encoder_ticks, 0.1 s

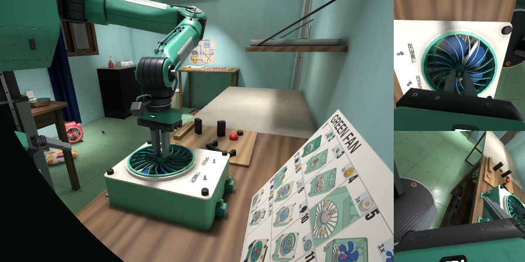R joints -21 6 -17 126 -126 91 -121, 268 -3 863, -13 81 -57, 60 52 61, 110. L joints 78 42 -105 108 73 -71 -13, 508 177 882, 0 -1 -100, -99 -11 0, 18. Torso joints 728. Base. Camera 894 -204 1153, -53 76 -37, 82 57 -1
1814,2114,1852,3482,611,3088,673,110,2934,2520,849,3282,2881,1244,1900,18,728,0,0,2048

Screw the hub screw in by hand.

1814,2114,1852,3482,611,3088,673,110,2903,2526,888,3283,2865,1221,2200,18,728,0,0,2048
